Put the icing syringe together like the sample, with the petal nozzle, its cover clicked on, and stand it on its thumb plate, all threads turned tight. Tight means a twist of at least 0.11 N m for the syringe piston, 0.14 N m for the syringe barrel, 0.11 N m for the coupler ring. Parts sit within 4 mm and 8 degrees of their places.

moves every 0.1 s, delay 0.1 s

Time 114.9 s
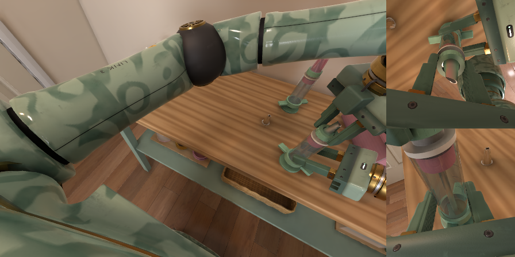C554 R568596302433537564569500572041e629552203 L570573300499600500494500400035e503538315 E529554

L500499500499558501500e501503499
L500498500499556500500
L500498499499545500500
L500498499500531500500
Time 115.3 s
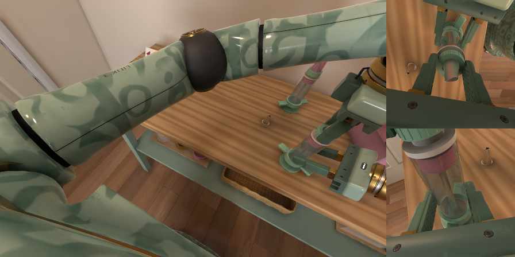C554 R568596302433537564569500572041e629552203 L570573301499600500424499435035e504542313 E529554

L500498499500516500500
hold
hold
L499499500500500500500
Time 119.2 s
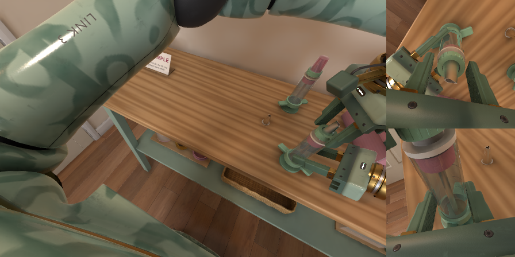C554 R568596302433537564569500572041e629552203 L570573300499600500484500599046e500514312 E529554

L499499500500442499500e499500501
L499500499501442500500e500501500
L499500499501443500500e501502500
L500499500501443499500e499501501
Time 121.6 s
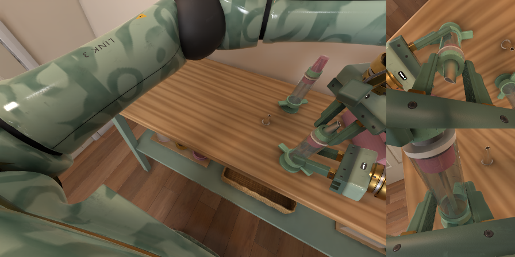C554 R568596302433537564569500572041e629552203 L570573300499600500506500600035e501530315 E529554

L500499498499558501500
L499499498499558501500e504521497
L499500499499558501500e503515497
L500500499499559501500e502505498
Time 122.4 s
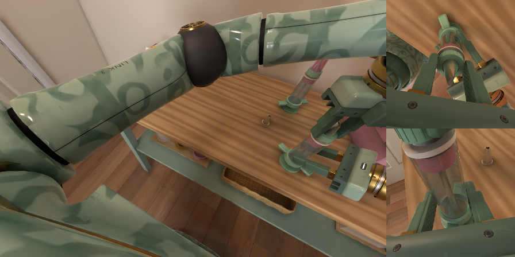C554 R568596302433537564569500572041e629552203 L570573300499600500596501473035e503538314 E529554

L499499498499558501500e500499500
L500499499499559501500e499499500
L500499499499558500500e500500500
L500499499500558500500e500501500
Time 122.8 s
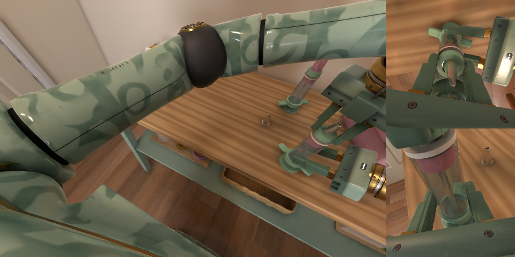C554 R568596302433537564569500572041e629552203 L570573301499600500540500408035e503539314 E529554

L499499499500558501500e500499500
L500499498499558501500e501502499
L500499499499558500500
L500499499499556500500
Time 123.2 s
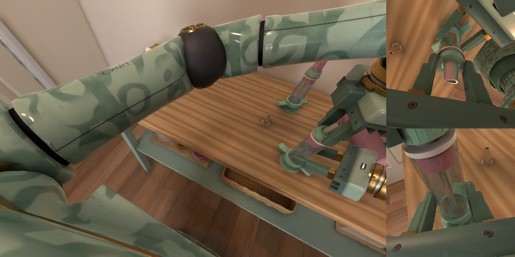C554 R568596302433537564569500572041e629552203 L570574300499600500454500411035e503541314 E529554

L500499499499545500500
L500499498500531500500
L500499498500516500500
hold
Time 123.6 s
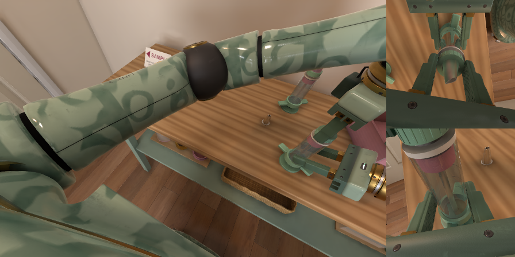C554 R568596302433537565569500572041e629552203 L570574300500600500412500452035e504545312 E529554

hold
hold
R499500500499499500521 L499498499500500500513
hold
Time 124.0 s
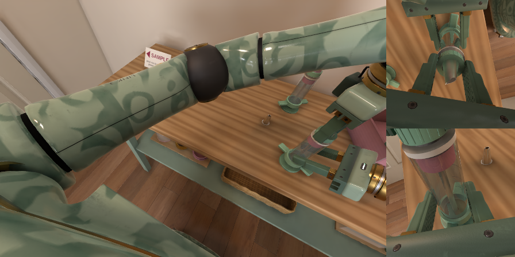C554 R568596302433537564569500572041e629552203 L570574300499600500411499454038e504545312 E529554

hold
L500500500
R501498498 L500498500500500500507
R509494490 L500486499
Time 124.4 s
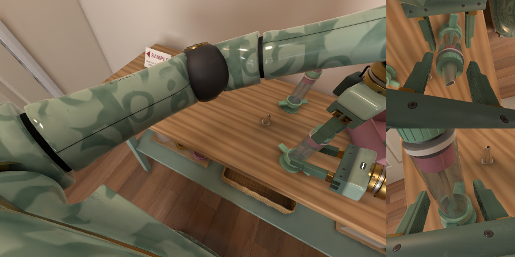C554 R568596302433537564569501573062e629552203 L570573300499600500411499454055e505545312 E529554

R518489481 L498473500500499499508
R527486473498498498500 L492464504500496499500
R531485469495493494500 L484462511500491500500
R529489470491487489500 L472470520500484500500
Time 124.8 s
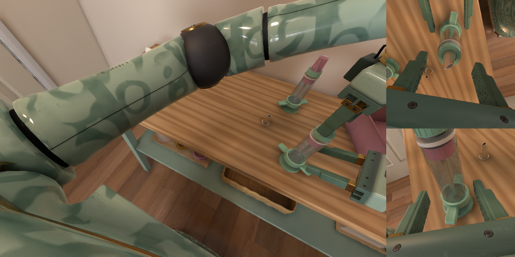C554 R577592293432541561567500574062e629546191 L568561302500600500413500450063e501532316 E529554

R527495472488482484500 L461481528500477500500
R526499474486478479500 L454489533500473500500
R527500475486476476500 L450491535500471500503
R528500476489476474500 L449492535499471500500
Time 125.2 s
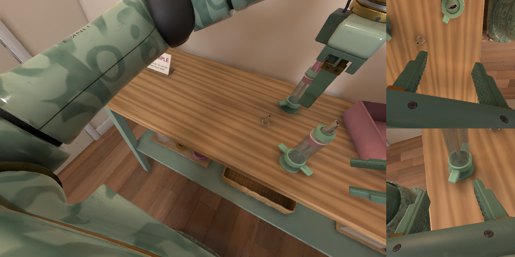C554 R589590281433567533544500590062e629540192 L551553314501600501436501423063e482524329 E529554

R528499477491475473500e501481516 L449493534499471501500e445483519
R529498477493475472500 L450493534500471501500e447481512
R530498478496475471500 L452492533500472501500
R530497479499476471500 L460493527500477500500
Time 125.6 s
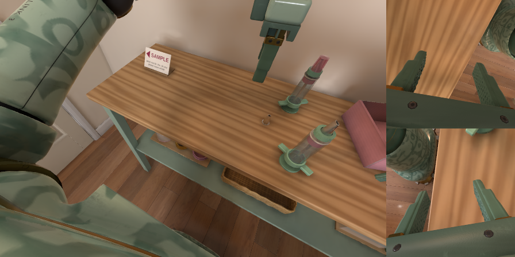C554 R602590271459591504508499600062e630533196 L529550329501600500475501403066e458517335 E529554

R530497481501477473500 L470496520500483500500
R526497485502480477500 L484498511500491501500
R519497490502485483500 L495499504
R510498495501492490500
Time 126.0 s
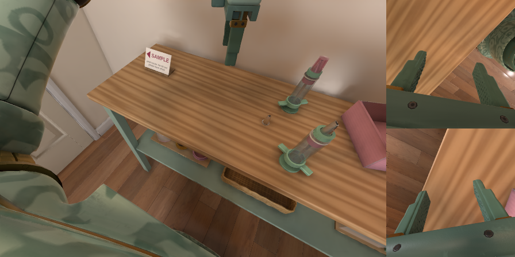C554 R614589264494600499477499597062e629531192 L519549336501600500495500400066e450516336 E529554

R503499498
hold
hold
hold
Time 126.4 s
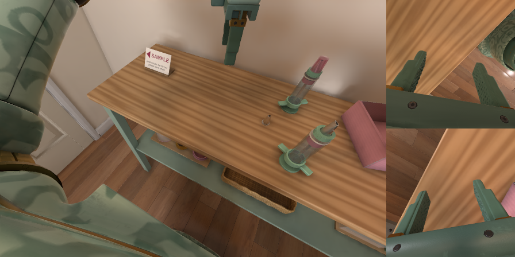C554 R616589263500600500473500596062e629531192 L519549337500600500495500400066e450516336 E529554

B499496502
B499489505
B498481508
B497473512
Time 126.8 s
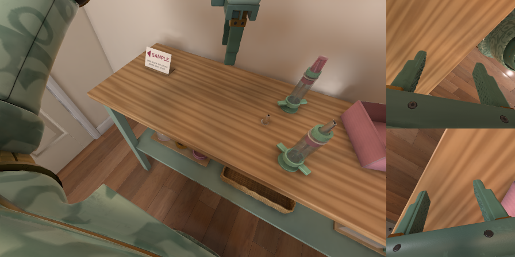C554 R616589263500600500473501596062e629531192 L519549337500600500495500400066e451516335 E529554

B496467515
B496461517
B495455520
B495451522
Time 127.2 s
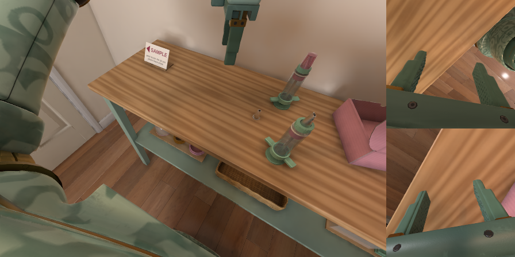C554 R616589263500600500473501596062e629531192 L519549337500600500495500400066e451516335 E529554

L500499498 B495448523
B494446524
B494446524
B495446524
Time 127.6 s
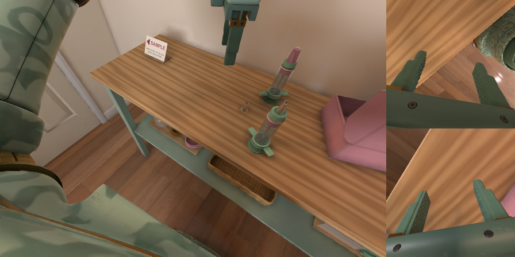C554 R616589263500600500473500596062e629531192 L519549336500600500495500400066e450516336 E529554

B495448524
B495451522
B495455520
B495460518
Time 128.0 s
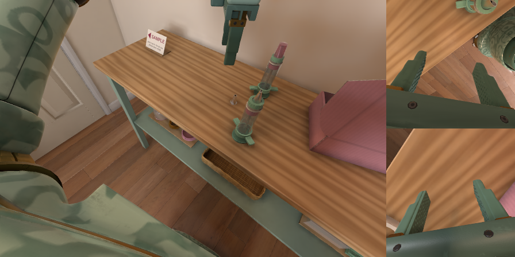C554 R615589263500600500473500596062e629531192 L519549336500600500495500400066e450516336 E529554

B496466515
B497473512
B498481508
B499489505
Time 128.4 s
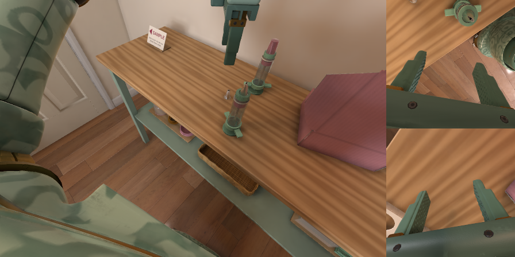C554 R615589263500600500473500596062e628531192 L519549336500600500495500400066e450516336 E529554

hold
hold
hold
E489497
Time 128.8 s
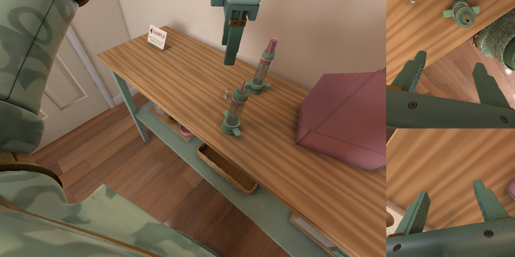C554 R616589263500600500473500596062e629531192 L519549336500600500495500400066e450516335 E529554

E465490
E433480
E401470
E377463
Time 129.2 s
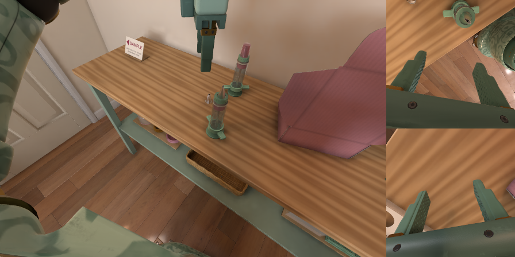C550 R606590289500600500451500587062e635532223 L494550337500600500519500402066e428517320 E515550

E365460
E367460
E383465
E411473
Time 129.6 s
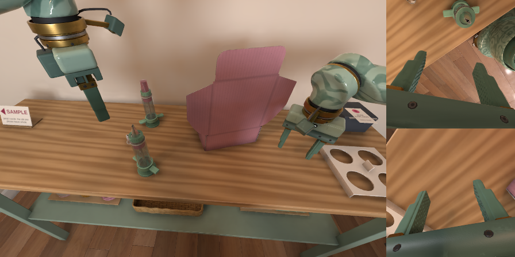C540 R559593335500600500411500547062e620535296 L439553316500600500569500428066e393520265 E482540

E447484
hold
hold
hold
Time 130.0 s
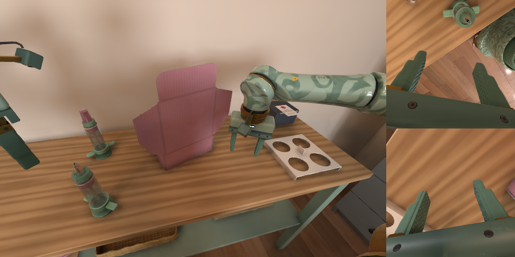C537 R540594344500600500405500530062e606536316 L425554303500600500581500441066e389521245 E472537

hold
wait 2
R509498511500510500500 L498505488500492500500
R519497523500521500495 L496510475500484500500
R527496533500530500500 L494515462500476500500
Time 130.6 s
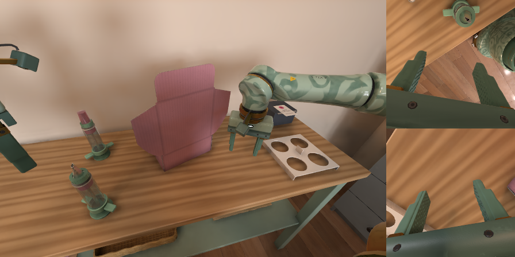C537 R542593347500600500408500540062e607536315 L425555299500600500586500449066e385521240 E471537

R534496540500537500493 L492519454500470499500
R541498542501542500500 L491522449500466499500
R545501540501543499500 L491522447500465500500
R545504538501544499500 L492521448500466500500
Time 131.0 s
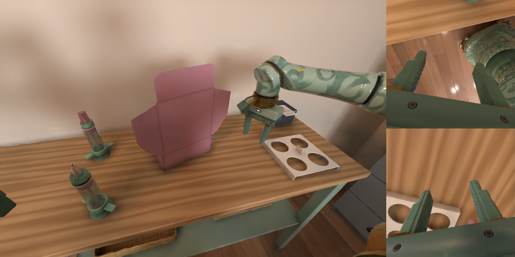C537 R558593365500600499444500583053e609538314 L421564279500600501600500492066e376523221 E471537

R543507539501546499500 L492520450499468499500
R536509541501547499500 L493517459499473499500
R529511541501546499497 L495513469499480500500
R521510536501539499500e479500516 L497507483499489500500
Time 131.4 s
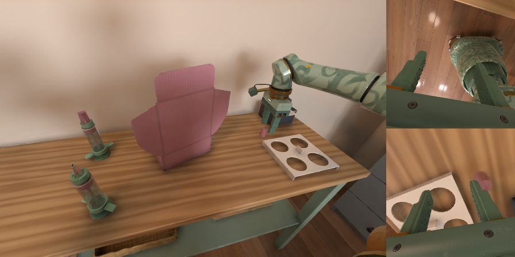C537 R575596382499600499511501599053e604539318 L418573260500600501594499535066e372527203 E471537

R514507527502529499500e481499515
R507503516502516499500
L500500499
hold
